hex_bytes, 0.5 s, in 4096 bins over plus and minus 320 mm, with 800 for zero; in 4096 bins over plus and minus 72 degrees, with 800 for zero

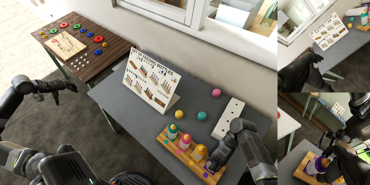R 289 832 175, -1 100 1, -71 0 -70, 60, tips 15 9 124, 24 84 126, 6 84 125, -10 40 66, -22 39 59. L -461 681 491, 1 100 0, -72 0 -69, 96, tips 15 12 123, 21 -106 124, 4 -106 125, -13 -107 122, -28 -104 102. Base. Camera 974, -8 81 58, 100 10 0

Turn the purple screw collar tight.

7FB8007FE7FB8026B461B7FF8088008008008008007F88008008008008008008007FE800801800800800000800800800800800800800800800800800800800800800800800800
